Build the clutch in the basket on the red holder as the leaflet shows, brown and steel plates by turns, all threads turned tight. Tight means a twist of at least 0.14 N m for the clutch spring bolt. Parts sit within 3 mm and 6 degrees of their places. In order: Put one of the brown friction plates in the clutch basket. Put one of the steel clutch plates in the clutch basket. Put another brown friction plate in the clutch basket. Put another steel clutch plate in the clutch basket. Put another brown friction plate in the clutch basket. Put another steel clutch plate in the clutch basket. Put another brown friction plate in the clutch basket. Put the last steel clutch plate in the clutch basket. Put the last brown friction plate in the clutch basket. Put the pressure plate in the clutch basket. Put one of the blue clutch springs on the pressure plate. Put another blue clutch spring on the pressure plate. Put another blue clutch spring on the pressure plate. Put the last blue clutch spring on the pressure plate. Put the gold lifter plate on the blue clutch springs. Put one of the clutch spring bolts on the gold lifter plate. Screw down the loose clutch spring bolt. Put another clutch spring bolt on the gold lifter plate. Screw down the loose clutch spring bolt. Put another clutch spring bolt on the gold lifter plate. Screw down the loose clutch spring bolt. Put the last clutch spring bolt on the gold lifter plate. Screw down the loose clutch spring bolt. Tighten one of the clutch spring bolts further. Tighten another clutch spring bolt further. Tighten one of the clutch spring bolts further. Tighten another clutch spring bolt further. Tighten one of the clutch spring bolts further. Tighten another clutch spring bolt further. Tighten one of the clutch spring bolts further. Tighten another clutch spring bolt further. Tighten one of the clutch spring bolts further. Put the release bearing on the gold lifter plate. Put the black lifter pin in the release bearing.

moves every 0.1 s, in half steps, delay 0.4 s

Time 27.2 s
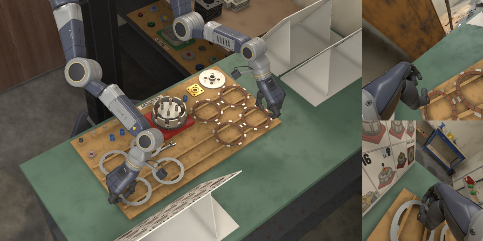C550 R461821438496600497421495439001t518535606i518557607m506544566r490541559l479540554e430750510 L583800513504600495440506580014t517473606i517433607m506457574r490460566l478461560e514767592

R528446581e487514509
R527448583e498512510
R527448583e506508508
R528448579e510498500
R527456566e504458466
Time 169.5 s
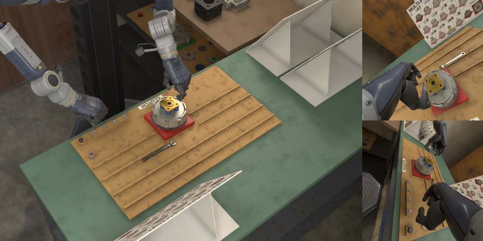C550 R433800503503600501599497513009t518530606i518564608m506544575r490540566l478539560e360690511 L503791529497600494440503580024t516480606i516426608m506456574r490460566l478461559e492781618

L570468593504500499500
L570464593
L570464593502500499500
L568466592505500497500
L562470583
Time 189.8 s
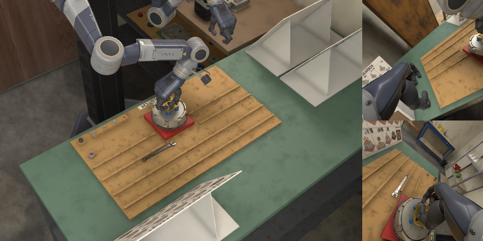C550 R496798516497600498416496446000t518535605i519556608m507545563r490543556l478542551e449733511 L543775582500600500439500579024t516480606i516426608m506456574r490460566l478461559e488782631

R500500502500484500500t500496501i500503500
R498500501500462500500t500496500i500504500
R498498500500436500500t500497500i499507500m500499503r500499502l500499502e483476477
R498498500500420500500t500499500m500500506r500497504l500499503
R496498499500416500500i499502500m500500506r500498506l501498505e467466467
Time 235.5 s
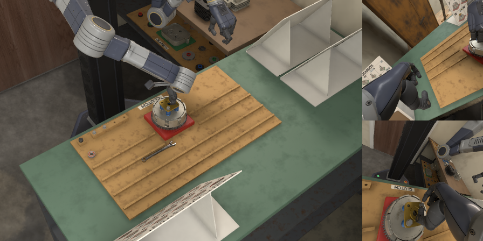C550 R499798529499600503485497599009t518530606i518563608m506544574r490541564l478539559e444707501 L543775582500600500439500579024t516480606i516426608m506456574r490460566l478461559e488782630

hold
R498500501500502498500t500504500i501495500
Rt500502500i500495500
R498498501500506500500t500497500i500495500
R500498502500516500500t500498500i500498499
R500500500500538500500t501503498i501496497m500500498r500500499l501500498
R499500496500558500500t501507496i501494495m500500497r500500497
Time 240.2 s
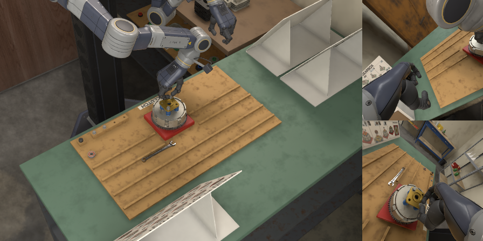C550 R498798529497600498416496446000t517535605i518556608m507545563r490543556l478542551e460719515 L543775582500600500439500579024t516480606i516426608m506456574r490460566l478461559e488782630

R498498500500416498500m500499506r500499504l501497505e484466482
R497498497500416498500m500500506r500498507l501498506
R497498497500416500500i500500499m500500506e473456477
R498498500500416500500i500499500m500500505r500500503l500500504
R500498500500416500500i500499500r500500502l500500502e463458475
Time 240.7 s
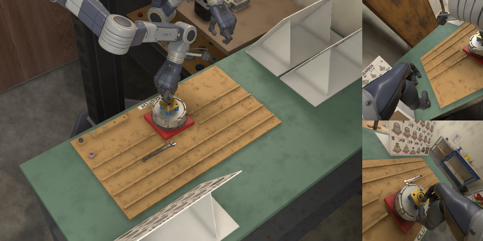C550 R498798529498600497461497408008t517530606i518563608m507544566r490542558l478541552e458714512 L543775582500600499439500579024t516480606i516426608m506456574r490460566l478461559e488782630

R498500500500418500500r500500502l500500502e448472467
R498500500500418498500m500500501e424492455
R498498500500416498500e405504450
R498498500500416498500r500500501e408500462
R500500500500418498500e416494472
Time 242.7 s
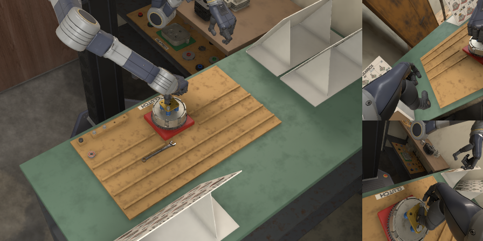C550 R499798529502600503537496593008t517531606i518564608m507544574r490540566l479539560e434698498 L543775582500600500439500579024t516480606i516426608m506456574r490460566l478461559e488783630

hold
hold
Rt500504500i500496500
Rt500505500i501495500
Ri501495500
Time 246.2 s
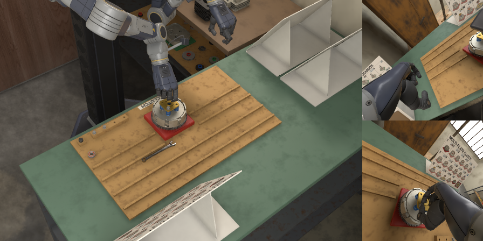C550 R498798528501600497529497404000t518535605i519556608m507545563r490543556l478542551e452697508 L543775582500600500439500579024t516480606i516426608m506456574r490460566l478461559e488782630

R499500504500568500500
R499500504500568500500e513530513
R500500502500568500500
R500500502500568500500e508526510
R500500502500564500500e508516510
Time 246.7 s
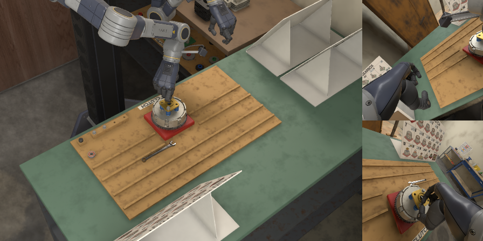C550 R498798528498600497464496407000t518535605i519556608m507545563r490543556l478542551e459707513 L543775582500600500439500579024t516480606i516426608m506456574r490460566l478461559e488782631

R500500500500538500500
hold
R498500500
R498500500499500498500
hold
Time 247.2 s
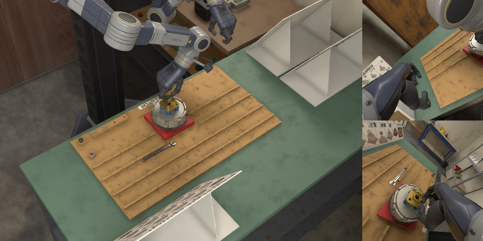C550 R498798529496600499416496445000t518535605i519556608m507545563r490543556l478542551e462714516 L543775582500600500439500579024t516480606i516426608m506456574r490460566l478461559e488782630

R498500500500500500500
Rt500505498i501493495
Rt500502500i500497499
R498500500500496500500t500499500i500501500
R498500500500488500500t500498500i500502500
R498500500500478500500t500496501i500504500
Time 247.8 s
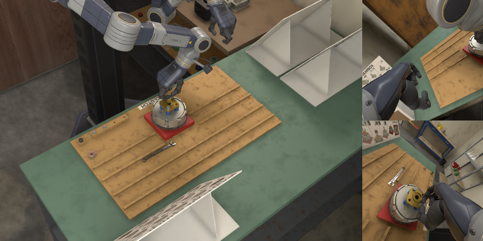C550 R498798529497600498415497447000t518535605i519556608m507545563r490543556l478542551e462714516 L543775582500600500439500579024t516480606i516426608m506456574r490460566l478461559e488782630

R498500501500452500500t500495500i500505500e500480498
R498498501500428500500t500497500i499506500m500499505r500498504l501498503
R498498501500418500500t500499500m500499506r500499503l500499503e492464490
R498498500500416498500m500500506r500498506l500498505
R497500497500416500500m499500506r500499504l500499503e473478475
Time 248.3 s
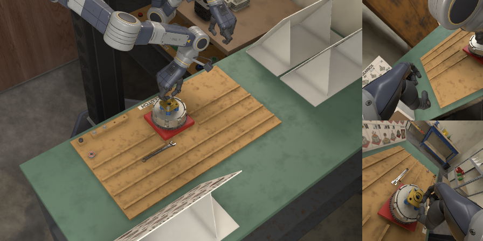C550 R498798529497600498424496436005t518532606i519559608m507545563r490543556l478542551e461713516 L543775582500600500439500579024t516480606i516426608m506456574r490460566l478461559e488782630

R496500499500416500500m499500505r500500504e464490469
R498498500500416498500r500500502l501500502e452496462
R498498500500416498500i499500500m500500502r500500502
R498500500500418498500r500500502
R499498498500418500500r500500502l500500502e428486458
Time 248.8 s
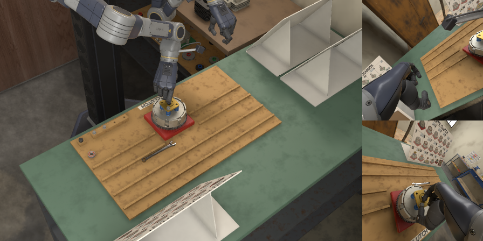C550 R498798528499600497493497400009t518530606i518564608m506544571r490541562l478540556e458705512 L543775582500600499439500579024t516480606i516426608m506456574r490460566l478461559e488782630

R498498500500416500500r500499501e408504453
R500500500500416498500r500499501e403506458
R500500498500416498500
R500498498500416498500
R502498499500418498500
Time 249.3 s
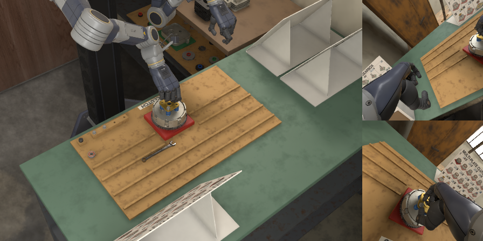C550 R498798528501600497561497421009t518530606i518564608m506544574r490541565l479540558e443701501 L543775582500600499439500579024t516480606i516426608m506456574r490460566l478461559e488782630

R502498499502418499500
R504498501502416499500
R504498499500416498500
R502498499500418500500e534486514
R501498502502418500500e527510507
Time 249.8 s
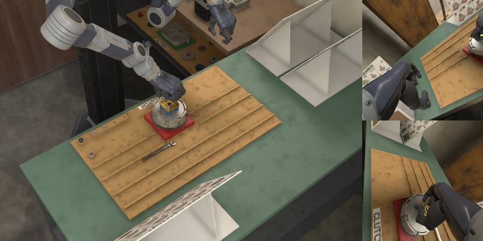C550 R498798528503600499599497490009t518530606i518564608m506544574r490540566l479540559e425695495 L543775582500600500439500579024t516480606i516426608m506456574r490460566l478461559e488782630

R501498502502416500500e519534498
R501498502500416500500e512554493
R499500504500416502500e518572494
R497500503500416502500e526572502
R497500503500418502500 Le503502497
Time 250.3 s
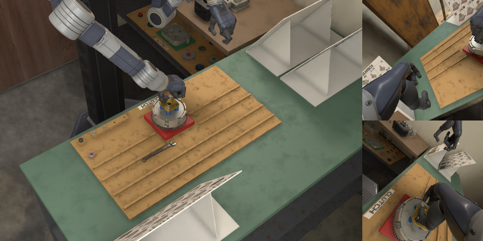C550 R499798528503600502576496565009t518530606i518564608m506544574r490540566l479540559e431689498 L543775582500600500439500579024t516480606i516426608m506456574r490460566l478461559e488782630

R499498506500422502500
R501498506500452500500
R499500506502484500500
hold
hold
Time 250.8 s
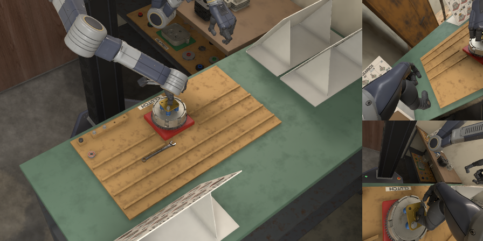C550 R499798528500600503498497600009t518530606i518564608m506544574r490540566l479540559e438704499 L543774582500600500439500579024t516480606i516426608m506456574r490460566l478461559e488783630

Rt500504501i501495500
R500498502498502500500
Rt500504500i501494499
R498498501500502500500i501494500
R498498500500508500500t500502500i500495500
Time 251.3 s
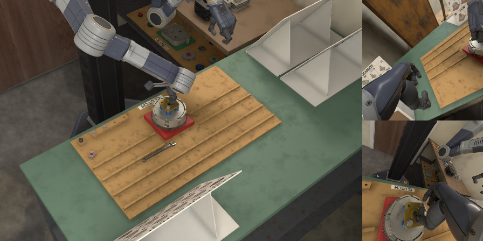C550 R499798529500600504484496599009t518530606i518564608m506544574r490540566l479540559e444706502 L543775582500600500439500579024t516480606i516426608m506456574r490460566l478461559e488782630

R498500500500516500500t500497500i500495500
R498500500500536500500t500500499i500498498
R499500498500558500500t501504497i501495496m500500498r500500498l500500498
R499500496500568500500t501508496i502493495m500500497r500500497
R497498497500570500500m500500497r500500497l501500497
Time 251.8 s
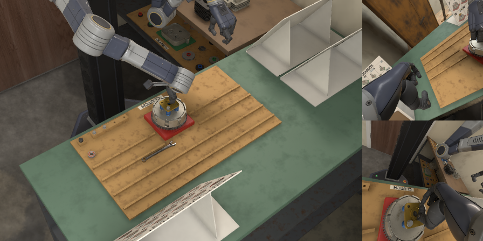C550 R499798529500600503489497599000t518535607i519556609m506544574r490540566l479540559e443706501 L543775582500600500439500579024t516480606i516426608m506456574r490460566l478461559e488782630

R497498497500570500500t500507497i501490495m500500497r500500497
R496500499500570500500m500500497r500500497l501501498
R497498497499570498500m500500497r500500497l500500498
R497500497500570500500m500500497r500500497l500500498
R496500499500570500500
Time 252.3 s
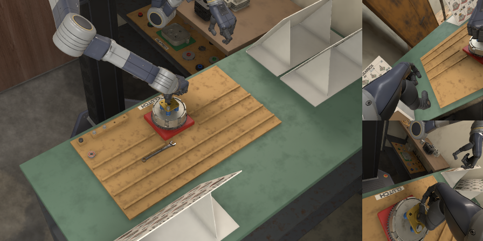C550 R499798529501600503544497590000t518535605i519556608m506544571r490540563l479540557e431702496 L543775582500600500439500579024t516480606i516426608m506456574r490460566l478461559e488782630

R496500499500570500500t501507497m500500497r500501497l500501498
R496500501500568500500
R496500501500568500500m500500497l500501498
R496500501500570500500i502490493m500501498r499501499e544480521
R496500501500570500500e532504512
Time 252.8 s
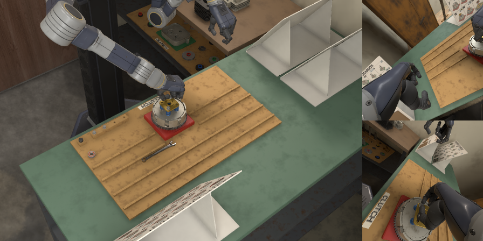C550 R499798528503600502590497543000t518535606i518556609m506544566r491540559l479540554e425692496 L543775582500600500439500579024t516480606i516426608m506456574r490460566l478461559e488782630

R496500501498570500500e517530498
R496500501500570502500r500502499l500501499e515542495
R495500503500568502500
R495500503500568502500e542532512
R495502503500568500500
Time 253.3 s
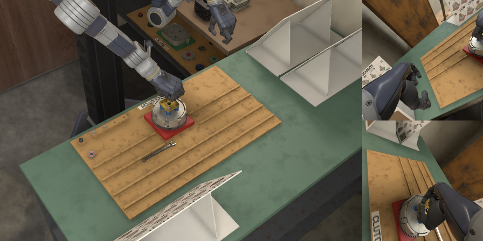C550 R499798528504600500598496479000t518535606i518555609m506545563r490541557l478541552e435686501 L543775582500600500439500579024t516480606i516426608m506456574r490460566l478461559e488782630

R495502503500568500500e545536519
R495500505500568500500
R497500505500568500500e540540522
R497502505500568500500
R497500503500570500500e534536522
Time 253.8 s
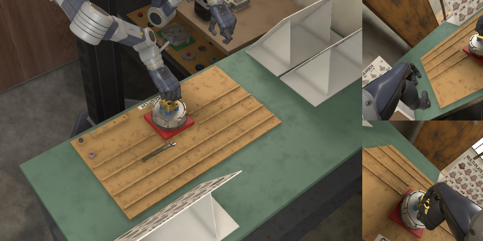C550 R498798528502600498564497423000t518535606i519555609m506545563r490543556l478542551e443696502 L543775582500600500439500579024t516480606i516426608m506456574r490460566l478461559e488782630

R499500504500570500500
R499500504500568500500e524536520
R499500504500568500500e522530520
R499500504500568500500
R501500504500568500500
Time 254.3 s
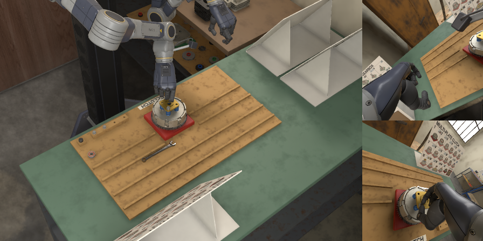C550 R498798528500600497509497400000t518535606i519555609m506545563r490543556l478542551e453706508 L543775582500600500439500579024t516480606i516426608m506456574r490460566l478461559e488782630

R501500504500568498500e513526515
R500500502500568498500
R500500502500562500500
R500500502500538500500
hold
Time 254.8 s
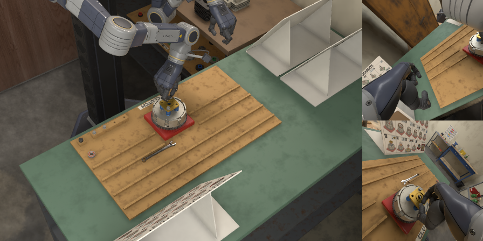C550 R497798529497600497440496420000t518535606i519555609m506545563r490543556l478542551e458715513 L543775582500600500439500579024t516480606i516426608m506456574r490460566l478461559e488782630

hold
Rt500505498i502492495
R500500500498498500500t500502499i501497498
R500500500498490500500t500499500i500501500
R500500500500476500500t500497500i499502500
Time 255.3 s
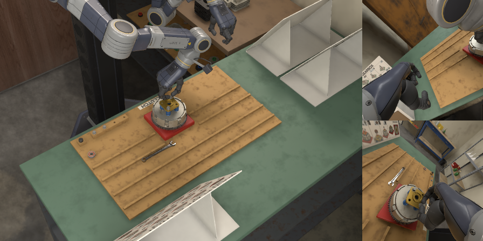C550 R498798529497600499415497447000t518535606i519555609m506545563r490543556l478542551e459720515 L543775582500600500439500579024t516480606i516426608m506456574r490460566l478461559e488782630

R500500498500450500500t500495502i499504500e498478493
R498500500500428500500t500495501i499505500
R496498499500418500500t500497500i499507500m500499505r500498504l500498503e489466485
R496498499500416498500t499500499i499505499m500500506r500499503l501497505
R496498499500416500500m500500506r500498507l500499503e478462478
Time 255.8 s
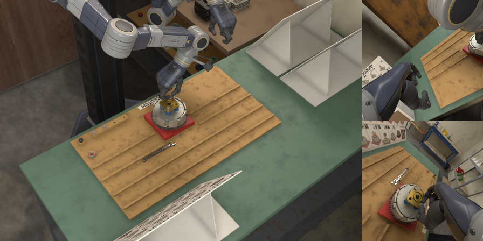C550 R498798529497600498424497435003t518533606i519557609m506545563r490543556l478542551e459719514 L543775582500600500439500579024t516480606i516426608m506456574r490460566l478461559e488782630

R498500500500416500500m500500506r500500504l501499505e477460478
R499500498500416500500i500499500m500499505r500500504
R499498498500418498500r500500502l501499504e464456477
R498498500500418498500r500500502l500500502e446472467
R498498501500416500500m500500501e422496455
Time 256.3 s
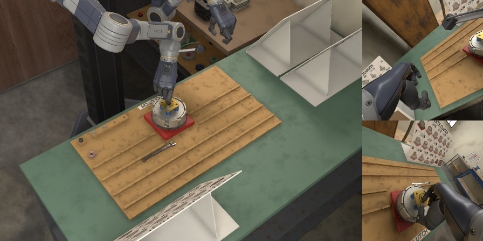C550 R498798528499600497493497400009t518530606i518564608m506544569r490541561l478540555e456710510 L543775582500600499439500579024t516480606i516426608m506456574r490460566l478461559e488782631

R498500501500416500500r500499501e410502454
R500500498500416498500r500499501e408496462
R500498498500418498500e418484472
R500498500502418499500e436476485
R502498499502416499500
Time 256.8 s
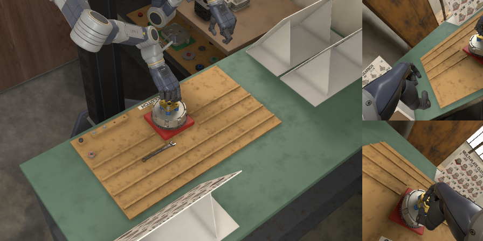C550 R498798528501600497567497426008t517531606i518564608m506543574r490541565l479539560e442702501 L543775582500600499439500579024t516480606i516426608m506456574r490460566l478461559e488782630

R502498499500416498500
R504498499500418498500
R504498499502418500500
R504496501502416500500e541478518
R505496503502416499500e527510507
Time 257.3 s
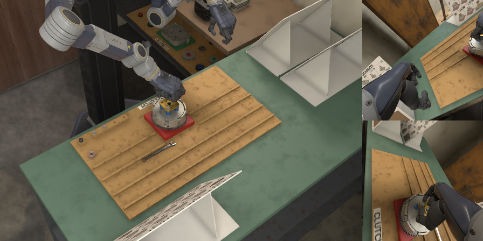C550 R498798528503600500600497498008t517531606i518564608m506543574r490540566l479539560e424696495 L543775582500600500439500579024t516480606i516426608m506456574r490460566l478461559e488782630

R501500504502418500500e515538495
R500498502500416500500e514554493
R498498501500416500500e518568494
R499500504500416502500e524572502
R499500504500418502500e544562515 Le503502495
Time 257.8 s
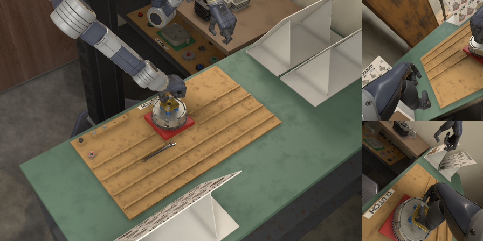C550 R499798528503600502570496571008t517531606i518564608m506543574r490540566l479539560e432688499 L543775582500600500439500579024t516480606i516426608m506456574r490460566l478461559e488782630

R499500506500422502500
R499498506500452500500
R499498506500484500500
hold
hold
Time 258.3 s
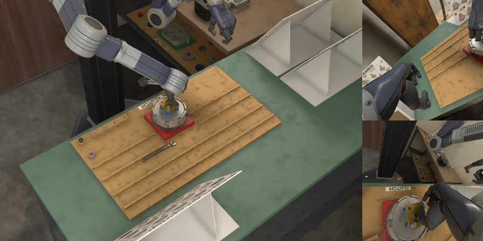C550 R499798528500600503498497600008t517531606i518564608m506543574r490540566l479539560e439705499 L543774582500600500439500579024t516480606i516426608m506456574r490460566l478461559e488783630

hold
hold
Rt500505500i501495500
hold
R498500501500502500500i500495500
